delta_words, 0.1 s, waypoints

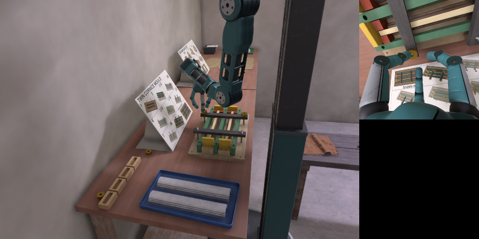R 74 582 1204, 0 100 0, -86 0 -51, 41, tips 0 -29 153, 24 14 152, -25 14 152. Base. Camera 701, -4 47 88, 100 8 0

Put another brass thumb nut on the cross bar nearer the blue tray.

R left 18 up 10 near 31 ccw 13 open 1t500500500i501501500m499500500 B500500500
